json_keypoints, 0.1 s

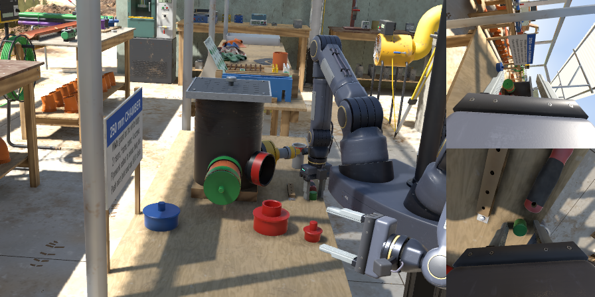R 17 -459 676, 0 0 -100, -100 -3 0, 54. L 495 273 955, 45 -89 0, -15 -8 98, 69. Base. Camera 1105 1053 1420, -40 -86 -30, -91 41 4
{"right": {"points": [16.6, -459.0, 796.1, 53.8, -457.9, 676.2, -19.9, -460.4, 676.0]}, "left": {"points": [440.2, 379.7, 955.3, 487.8, 269.1, 998.9, 501.4, 276.4, 910.8]}, "base": [0.0, 0.0, 0.000]}

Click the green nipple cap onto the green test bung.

{"right": {"points": [17.4, -459.0, 796.5, 34.6, -458.7, 676.6, 0.8, -459.8, 676.5]}, "left": {"points": [440.3, 379.9, 955.0, 488.0, 269.4, 998.7, 501.6, 276.6, 910.6]}, "base": [-0.1, -0.2, 0.000]}
